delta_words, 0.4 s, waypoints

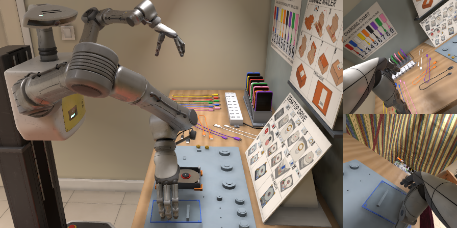R -7 602 789, 8 100 -2, -6 -1 -100, 104, tips 8 -20 128, 25 117 132, 6 118 132, -11 119 128. L -19 326 1558, 0 100 0, -100 0 9, 104, tips 9 10 133, 25 -112 135, 6 -113 135, -11 -113 131. Base. Camera 662, -1 38 92, 100 2 0

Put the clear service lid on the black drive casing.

R down 1 near 2 ccw 2t500511504i500495502m500497501r500500500 L right 1 down 1 away 1 tipaway 0
